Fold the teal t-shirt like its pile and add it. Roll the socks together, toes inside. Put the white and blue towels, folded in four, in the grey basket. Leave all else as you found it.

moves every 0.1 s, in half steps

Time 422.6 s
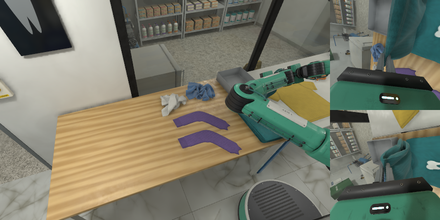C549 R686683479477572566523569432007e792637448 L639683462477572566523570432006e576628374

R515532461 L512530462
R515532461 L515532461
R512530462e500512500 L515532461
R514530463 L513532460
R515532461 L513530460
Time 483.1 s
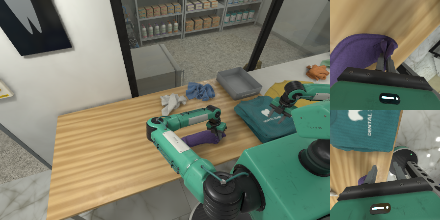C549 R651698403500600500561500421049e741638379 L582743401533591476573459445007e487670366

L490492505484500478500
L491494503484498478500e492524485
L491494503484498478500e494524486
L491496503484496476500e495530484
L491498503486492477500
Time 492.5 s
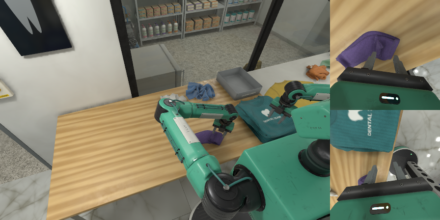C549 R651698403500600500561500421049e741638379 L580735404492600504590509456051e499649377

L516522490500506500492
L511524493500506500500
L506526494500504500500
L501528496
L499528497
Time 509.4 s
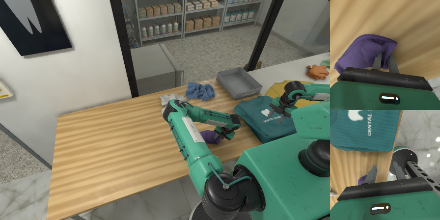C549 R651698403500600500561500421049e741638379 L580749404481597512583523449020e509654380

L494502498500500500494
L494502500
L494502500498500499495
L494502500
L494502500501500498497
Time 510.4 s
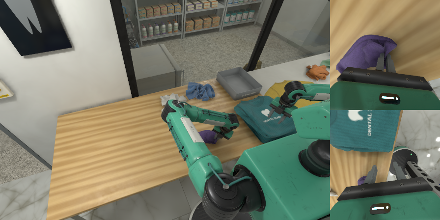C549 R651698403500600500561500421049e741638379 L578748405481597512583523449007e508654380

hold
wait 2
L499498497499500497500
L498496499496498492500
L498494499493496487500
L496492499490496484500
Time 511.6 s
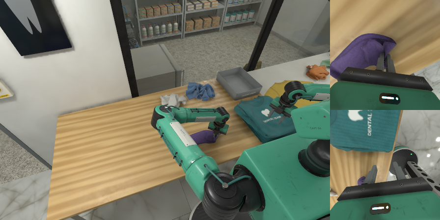C549 R651698403500600500561500421049e741638379 L577745405505600497588494453006e494658373

L492488499489494476500
L494488500488492477500
L491490501488492477500
L491490501491490476500
L489490503491490476500e467518473
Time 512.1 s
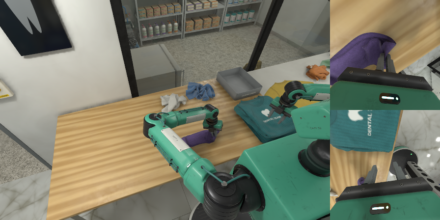C549 R651698403500600500561500421049e741639379 L575742406528595488587470461006e484663366

L487488502491490476500
L485490502491490476500
L485490501493490477500
L485492501493490477500
L487492502491490476500
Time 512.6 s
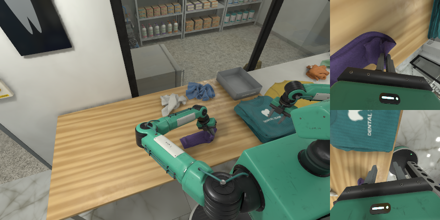C549 R651698403500600500561500421049e741639379 L572740407548587484582450471006e475669358

L487494502491490476500
L487498502495488477500
L487498502495488475500
L487500502495490475500
L487502502495490475500
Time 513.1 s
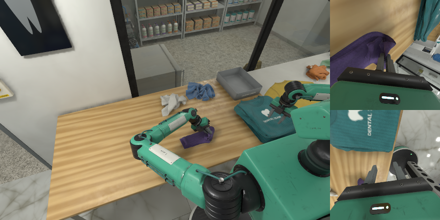C549 R651698403500600500561500421049e741639379 L568739408569571485569429484006e470678349

L487504502495490475500
L487506502495490475500
L487506500496490478500e497528476
L489506501497492482500e500522481
L494504500498494487500
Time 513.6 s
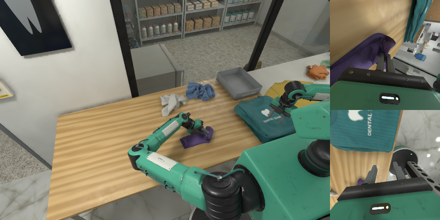C549 R651698403500600500561500421049e741638379 L565741409583554489554416493006e469687341

L496502499499496491500
L496500499499498496500
hold
hold
hold
L494500498
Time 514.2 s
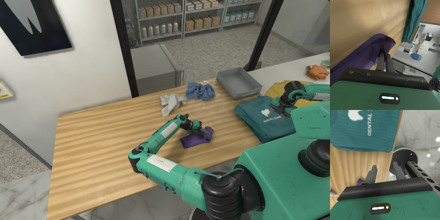C549 R651698403500600500561500421049e741638379 L565741410586550490550414495006e469689339

L490500499
L488498498
L488498498
L485498500
L487498500500500500505
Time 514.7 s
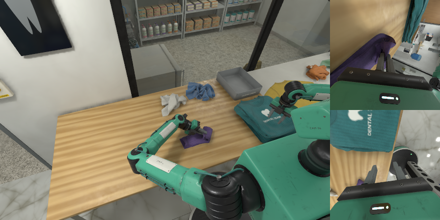C549 R651698403500600500561500421049e741638379 L562741410586550490550414495006e468689338

L492496498
L499494497500500500503
L501494498
L501494498500500500508
L499492497
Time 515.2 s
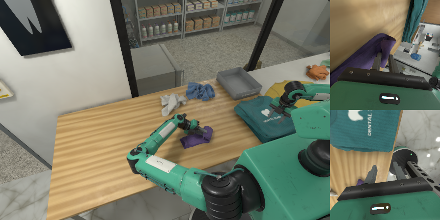C549 R651698403500600500561500421049e741638379 L561741410586550490550414495022e467688338

L496492499
L490490499
L481488500
L470484501
L463480503
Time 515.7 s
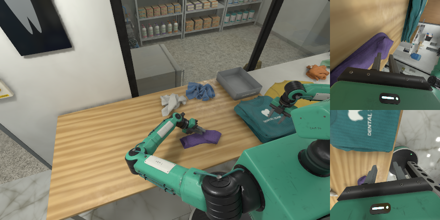C549 R651698403500600500561500421049e741638379 L558738410586550490550414495022e466687337

L468478500501500504500
L479478500501500509505
L490480499503500518500e486462510
L499480497504498527504
L503480497503498530500
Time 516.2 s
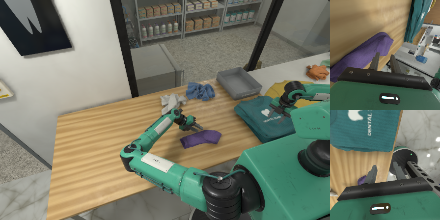C549 R651698403500600500561500421049e741639379 L552733411580559492559419494031e461678338

L504480495503498530503
L506482495504498528500
L506484495502500528504
L508486496501500530500
L508490494503498530500
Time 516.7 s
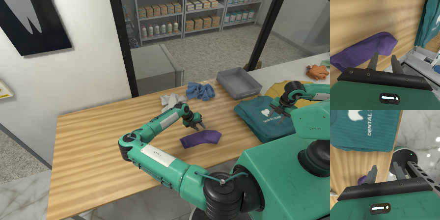C549 R651698403500600500561500421049e741639379 L554728410559581495581441493038e462666344

L508496494503498530500e514454534
L510500495503500530504
L512500495503500530500
L512502495501500530500
L514502494501500530500
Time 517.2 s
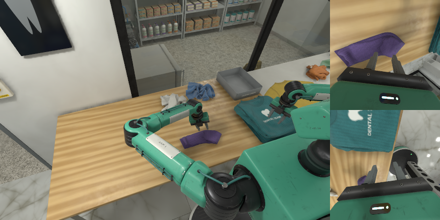C549 R651698403500600500561500421049e741639379 L556728410533594497594467493042e468655354

L516502495504500528504
L518502495504500528500
L522502496501500530500
L525504495501502530500
L525506495503500530503
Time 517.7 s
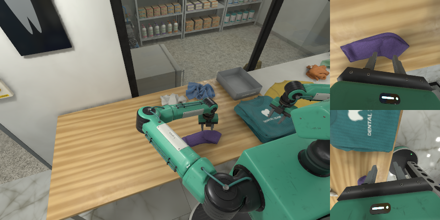C549 R651698403500600500561500421049e741639379 L561729409509600499599491493046e481649367

L522506496502500526500e559482540
L518504497502500521500e556484535
L514502496501500515500
L510502495501500511500
L505498497
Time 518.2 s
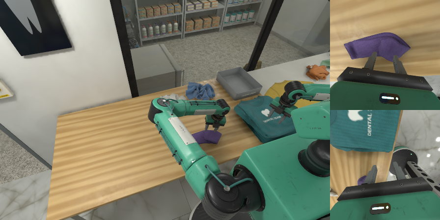C549 R651698403500600500561500421049e741639379 L567731409487599501599513493049e493645374

hold
L499500497500500500500
hold
hold
hold
L489498496501498498500
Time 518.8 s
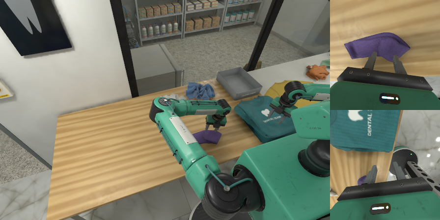C549 R651698403500600500561500421049e741639379 L567731409486599501599514493049e494645375

L477498493501494498503
L464498489501492496500
L454500486500490494500
L444500484501486492500
L440500483501484492500
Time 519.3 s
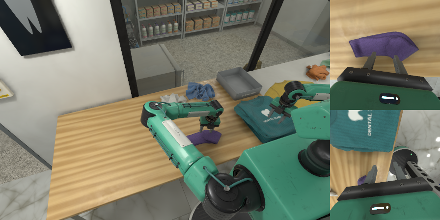C549 R651698403500600500561500421049e741639379 L557731406491600500600509501052e483646368

L440500483501482492500e448500460
L442502484501482492503e450500459
L446504485502482492500e451502457
L449504484502482492500
L450504484501484492500
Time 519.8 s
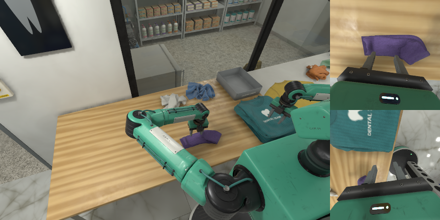C549 R651698403500600500561500421049e741639379 L542732403499600501598501518055e468646356

L452506485501484492500
L458514487501486492500
L460522487502490494500
L466530489501492496500
L474534490501494496500
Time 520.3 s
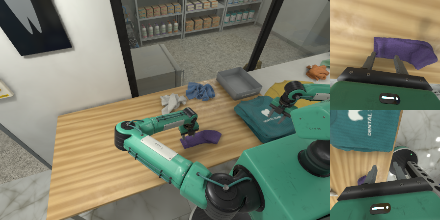C549 R651698403500600500561500421049e741639379 L531738399505600502595495530055e459650345

L481530494501496498500e493510489
L487522494501496498500
L495510496
hold
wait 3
L500498500
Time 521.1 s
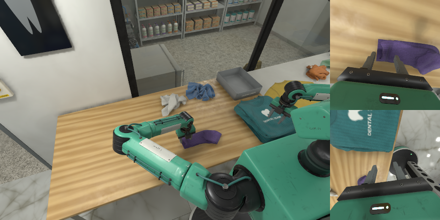C549 R651698403500600500561500421049e741639379 L528743398507600502594493532055e458652343

hold
hold
hold
L499504496
L498514493
L498524493
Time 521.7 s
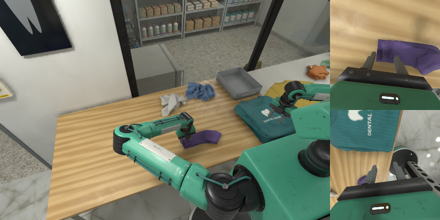C549 R651698403500600500561500421049e741639379 L528744398507600502594493532055e458653343

L499526491
L499522491
L497512495
L499506497
L501504498
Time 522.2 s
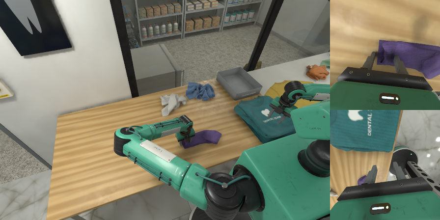C549 R651698403500600500561500421049e741639379 L527749397507600502594493532055e458656343

L501504498
L501504498
L501504498
L501506498
hold
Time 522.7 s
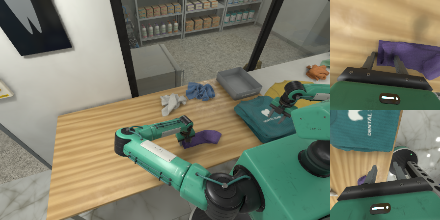C549 R651698403500600500561500421049e741639379 L528750397506600502594493532055e458656343

L499504497
hold
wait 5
L501504498500500500496
hold
L504504499501500498491
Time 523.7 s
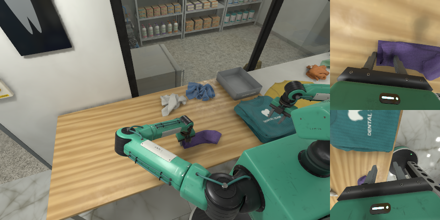C549 R651698403500600500561500421049e741639379 L528750397506600502594494532051e459656343

L504502499
L504504499501500498494
L506504500
L506502500500500500495
L506502500
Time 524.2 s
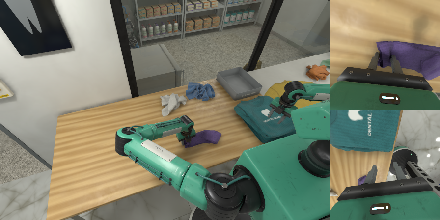C549 R651698403500600500561500421049e741639379 L529750398507600503594493532035e459657344

L504504499500502500495
L505504497
L503504497500500500495
L504504499
L504504499500500500494
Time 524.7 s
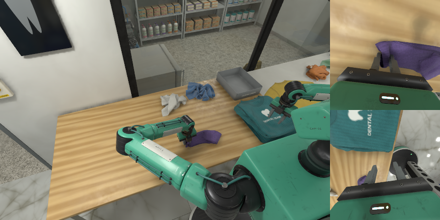C549 R651698403500600500561500421049e741639379 L530750398507600503595493532025e460657345

L505504497
L503504497499500502495
L504504499
L504504499498500499495
L505504497
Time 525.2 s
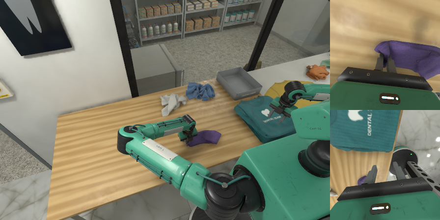C549 R651698403500600500561500421049e741639379 L531750399507600502594493532010e461657346

L503504497500500500497
L504504499
hold
L505504497
L505504497
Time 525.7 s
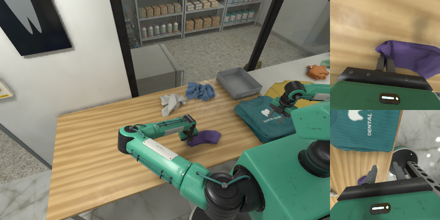C549 R651698403500600500561500421049e741639379 L532750399507600503594493532007e461657346

hold
L501502498
hold
L501504498
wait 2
L501492498
L503484499499500502500
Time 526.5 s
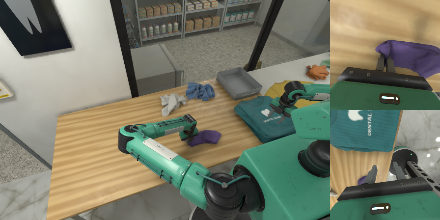C549 R651698403500600500561500421049e741639379 L533749399506600502594493532006e461657347

L504474499499502504500
L507462498499502504500
L507452498499502504500
L506444500498502506500
L508444501498502506500e510468516
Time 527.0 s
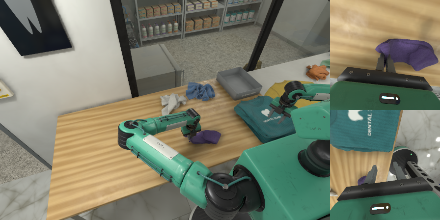C549 R651698403500600500561500421049e741639379 L535737399502600501595498530006e462652348

L510444501498502506500e510466516
L513444500e508466513
L515444500499502502500
L516446501500504500500
L518446502500506500500
